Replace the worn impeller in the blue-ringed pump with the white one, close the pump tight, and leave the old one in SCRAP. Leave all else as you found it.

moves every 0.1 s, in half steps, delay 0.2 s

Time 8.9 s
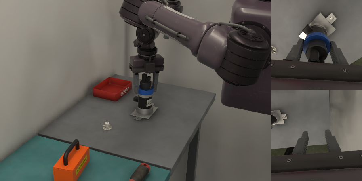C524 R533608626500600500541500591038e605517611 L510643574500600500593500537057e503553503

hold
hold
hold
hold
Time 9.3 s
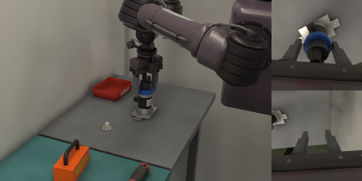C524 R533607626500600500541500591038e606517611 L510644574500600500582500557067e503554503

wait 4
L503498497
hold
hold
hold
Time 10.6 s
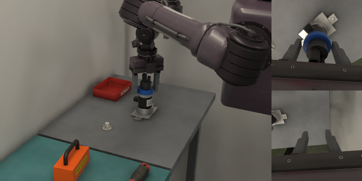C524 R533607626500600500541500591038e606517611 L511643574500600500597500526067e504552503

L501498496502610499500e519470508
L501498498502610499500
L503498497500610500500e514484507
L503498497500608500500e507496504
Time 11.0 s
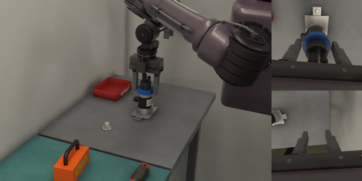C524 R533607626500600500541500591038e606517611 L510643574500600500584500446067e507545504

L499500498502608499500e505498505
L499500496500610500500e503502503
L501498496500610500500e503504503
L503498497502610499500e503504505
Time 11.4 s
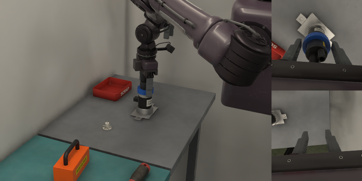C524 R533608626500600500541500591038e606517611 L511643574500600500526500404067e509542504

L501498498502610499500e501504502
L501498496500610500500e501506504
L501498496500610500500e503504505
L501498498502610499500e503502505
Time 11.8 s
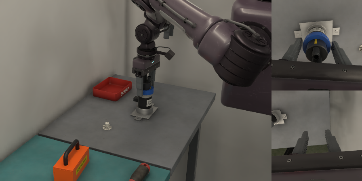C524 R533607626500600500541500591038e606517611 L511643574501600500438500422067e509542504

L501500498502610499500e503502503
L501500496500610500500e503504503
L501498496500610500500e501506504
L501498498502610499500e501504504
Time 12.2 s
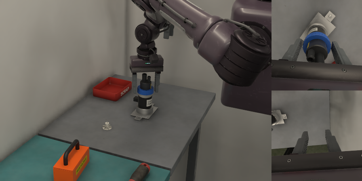C524 R533608626500600500541500591038e606517611 L511643574501600500400501494067e509542504

L501498498502610499500e505500505
L501498498500610500500e505502505
L501498498500606500460e503506505
L501500498500580500460
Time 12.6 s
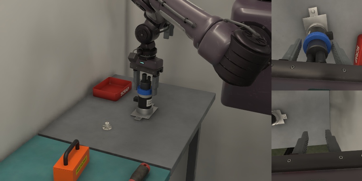C524 R533608626500600500541500591038e606517611 L511643574500600500429500570067e509541504

L501500496500550500460
L501498496502524499500
L501498498502508499460
L501498496500500500490
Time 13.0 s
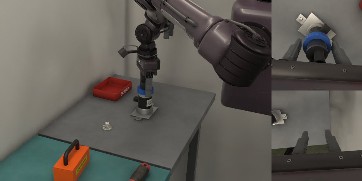C524 R533607626500600500541500591038e606517611 L511644574500600499482501598063e510541505

L501498496500498500490
L501498496500498500490
hold
hold
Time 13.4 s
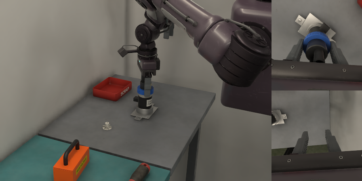C524 R533607626500600500541500591038e606517611 L511644574500600500485500599056e510540505

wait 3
L501498496500454500500
L501498496500408500500
L501498496500392500500
L501498496500390500500
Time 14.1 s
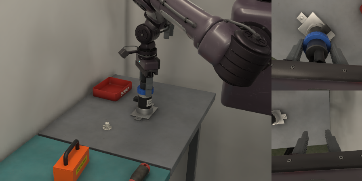C524 R533608626500600500541500591038e606517611 L511644574500600500461500592056e510541504

L501498496498388501500
L501498496498390501500
L501498496500390500500
L501498496500390500500e497518503
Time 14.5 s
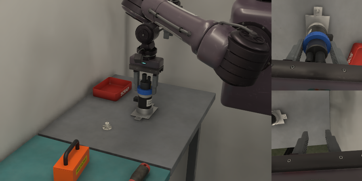C524 R533607626500600500541500591038e606517611 L511643574500600500406500533056e505548503

L503498495498390501500e505498505
L503498495500390500500e506498507
L503498495500390500500e503502503
L503498495498390499500e505502505
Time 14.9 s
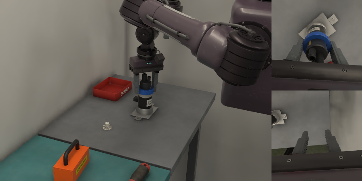C524 R533607626500600500541500591038e606517611 L510643574500600500412500452056e504552503

L503498495499390498500e503504505
L503498495500392500500e503502505
L503498495500390500500e506498507
L503498495500390500500e506500507
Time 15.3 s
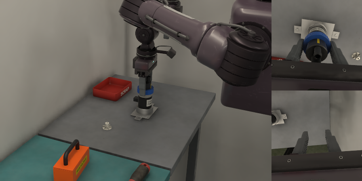C524 R533608626500600499541500591038e606517611 L510643574500600500466500406056e504552503

L503498495500390500500e503506505
L503498495499390498500e503504505
L503498495499390498500e506498507
L503498495500390500500e504506507
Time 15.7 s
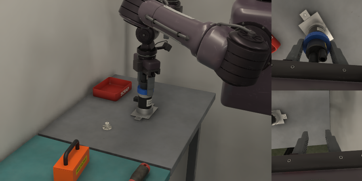C524 R533608626500600499541500591038e606517611 L510643574500600501556501417056e503552502

L501498496499390498500e503504505
L501498496499390498500e506500507
L501498496499390498500e504506507
L501498496499394498511e503504505
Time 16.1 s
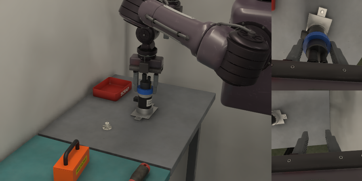C524 R533607626500600500541500591038e606517611 L510643574499600501599501486056e503552503

L501498496499420498500
L501498496499450498500
L501498496499476498500
L501498498499492498500
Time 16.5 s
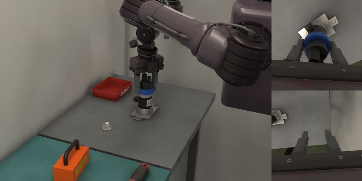C524 R533608626500600499541500591038e606517611 L511643574499600500586501551056e504552503

L503498497
hold
hold
hold
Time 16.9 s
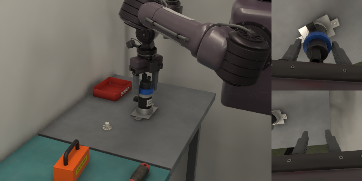C524 R533607626500600500541500591038e606517611 L511643574500600500582500557067e503553503

L501498498500546500500e509484504
L501498498502594499500
L501498498502610499500
L501500496500610500500e519470508
L501500496501610502500
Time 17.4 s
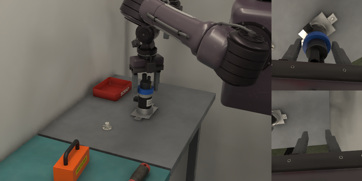C524 R533608626500600500541500591038e606517611 L511643574500600500597500526067e504550503

L501498498502610501500
L501498498500608500500
L499498496500608500500e510492506
L501498496502610499500e503502503
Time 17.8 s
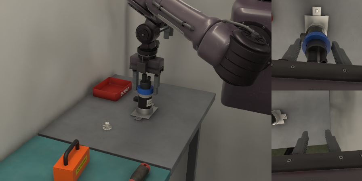C524 R533607626500600500541500591038e606517611 L511643574500600500584500445067e508543504

L501498496502610499500e503502503
L501498498500610500500e503504505
L501498498500610500500e502506506
L501500498500610500500e501506504
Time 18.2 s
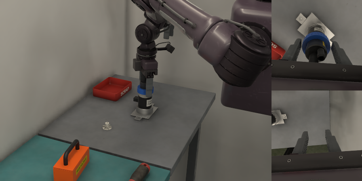C524 R533608626500600499541500591038e606517611 L510643574500600500516500401067e509541504

L501498498502610499500e501506504
L501498498502610499500e503502503
L501498496500610500500e505500505
L501498496500610500500e505502505
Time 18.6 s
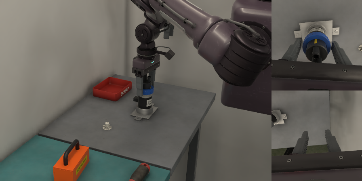C524 R533608626500600500541500591038e606517611 L511643574501600500438500422067e509542504

L501498498502610499500e501504502
L501498498502610499500e501504504
L501500496500610500500e501506504
L501500496500610500500e503504505
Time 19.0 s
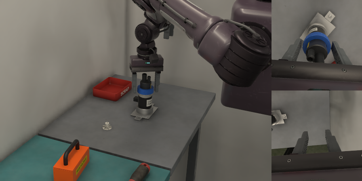C524 R533608626500600500541500591038e606517611 L511643574501600500400500494067e509541504

L501498498502610499500e505500505
L501498498502610499500e505498503
L501498496500606500460e501506504
L501498496501580502460
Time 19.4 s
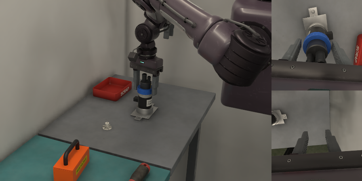C524 R533608626500600500541500591038e606517611 L511643574500600500429500570067e509541504

L501500498500550500460
L501498498500524500500
hold
L501498496500500500490
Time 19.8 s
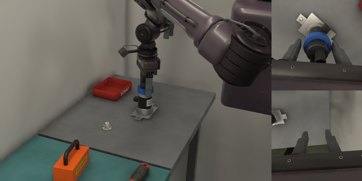C524 R533607626500600500541500591038e606517611 L511643574500600499482501598066e510540505

L501498496500500500490
L501498496500500500490
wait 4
L501498496500454500500
L501498496500406500500
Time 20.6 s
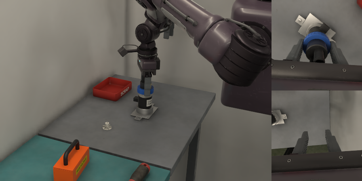C524 R533607626500600500541500591038e606517611 L510643574500600500485500599056e510540505

L501498496500390500500
L501498496500390500500
L501498496500390500500
L501498496500390500500
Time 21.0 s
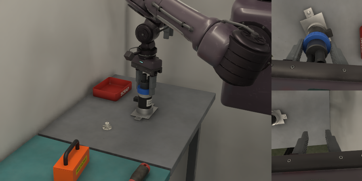C524 R533608626500600500541500591038e606517611 L511643574500600500428500569056e507545504

L501498496500390500500
L501498496500390500500e499514504
L501498496500390500500e506500507
L503498495500390500500e506500507
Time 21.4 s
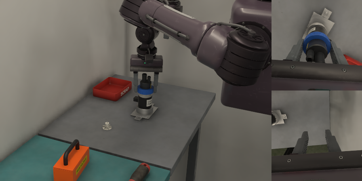C524 R533607626500600500541500591038e606517611 L511643574500600500400500492056e504552503

L503498495500390500500e503504505
L503498495499390498500e503502505
L503498495499390498500e503504505
L501498496500390500500e503504505
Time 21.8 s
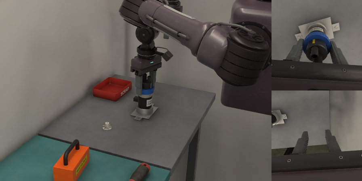C524 R533608626500600500541500591038e606517611 L511643574500600500439500421056e504552503

L501498496499390498500e503504505
L501498496499390498500e506500507
L501498496500390500500e503504505
L501498496500390500500e503502505
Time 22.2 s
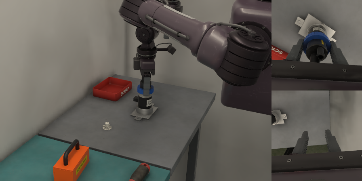C524 R533608626500600500541500591038e606517611 L511643574500600500518500402056e503552503

L501498496499390498500e506498507
L501498496500390500500e506500507
L501498496500390500500e503504505
L501498496499390498500e503502503
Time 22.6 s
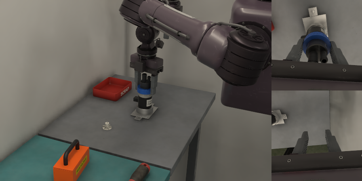C524 R533607626500600500541500591038e606517611 L510643574500600501585501447056e504551503

L501498496499390498500e503504505
L501498496499394498511e503504505
L501498496499420498500
L501498496499450498500
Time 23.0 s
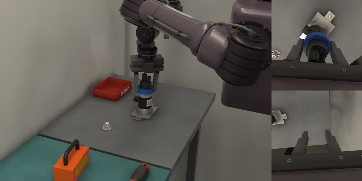C524 R533607626500600500541500591038e606517611 L510643574499600500596501527056e504551503

L501498496499476498500
L501498496499492498500
hold
hold
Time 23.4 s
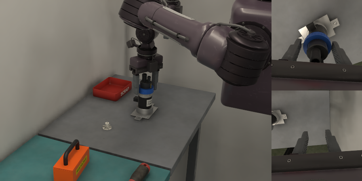C524 R533607626500600500541500591038e606517611 L510643574500600500582500557067e503553503

hold
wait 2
L503498497500546500500
L503498497502590499500e511474503
L501498498502606501500
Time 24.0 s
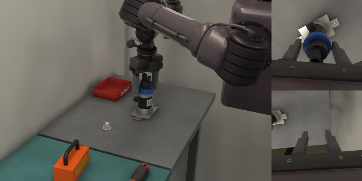C524 R533607626500600500541500591038e606517611 L510643574500600500582500557067e503553503

L499498496501608502500
L501500496500608500500
L501498498500606500500e520470507
L501498498500606500500
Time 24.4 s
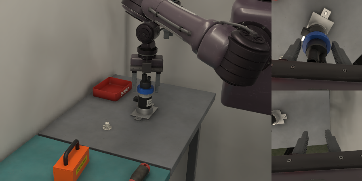C524 R533607626500600500541500591038e606517611 L511643574500600500599500486067e506547503

L501498498502608499500e514484505
L501498496502608499500e502500501
L501498496500606500500e501506504
L501498498500606500500e501506504
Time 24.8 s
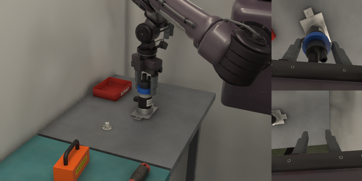C524 R533608626500600500541500591038e606517611 L511643574500600500558500418067e509541504

L501500498502608499500e503502503
L501500498502608499500e505498503
L501498496500608500500e503502505
L501498496500608500500e501506504
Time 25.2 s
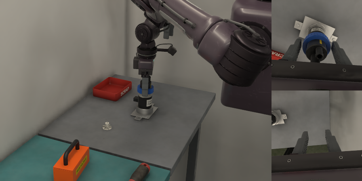C524 R533608626500600500541500591038e606517611 L511643574500600500480500402067e509541504

L501498498502606499500e501506504
L501498498502606499500e503502503
L501498498501608502500e503504505
L501500496501608502500e504506507
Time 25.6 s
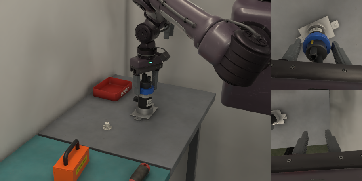C524 R533608626500600500541500591038e606517611 L511643574501600500415500447067e509541504

L501500498500608500500e503504503
L501498498499608498500e503502503
L501498496500602500460e501504504
L501498496502578499460
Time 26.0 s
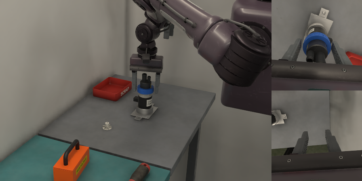C524 R533608626500600500541500591038e606517611 L511643574500600500403500526067e510541504

L501498498500550500460e503504503
L499498498500524500460
L503498497500506500490
L503498497500500500490
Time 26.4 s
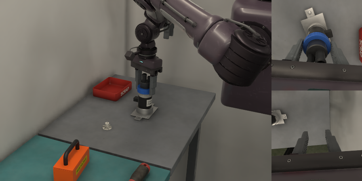C524 R533608626500600500541500591038e606517611 L510643574500600500435500576057e510541504

L503498497500500500490
hold
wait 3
L503498497500454500500
L503498497500408500500
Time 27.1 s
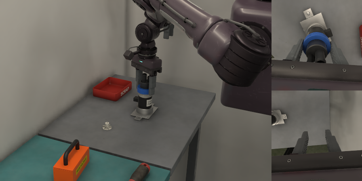C524 R533607626500600500541500591038e606517611 L510643574500600500437500578057e510541504

L503498497500392500500
L503498497500392500500
L503498497500392500500
L501498498500390500500
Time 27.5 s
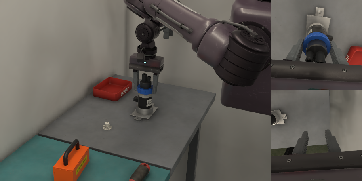C524 R533607626500600500541500591038e606517611 L510643574500600500403500525057e507546504

L501498498500390500500e496518501
L501498498500390500500e501506502
L501498498500392500500e501504502
L501498498500392500500e503500503
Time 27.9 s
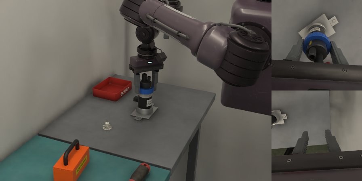C524 R533608626500600500541500591038e606517611 L511643574500600500416500446057e504551503

L501498496500394500500e503500503
L501498496500394500500e503504505
L501498496500392500500e503502505
L501498496500392500500e503504505
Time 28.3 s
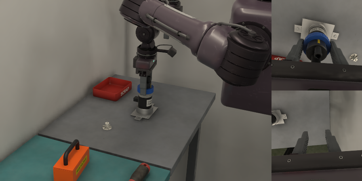C524 R533608626500600500541500591038e606517611 L511643574500600500471500404057e504551503

L501498496500392500500e503504505
L501498496500392500500e506500507
L500498494500392500500e503502505
L500498494500392500500e503504505
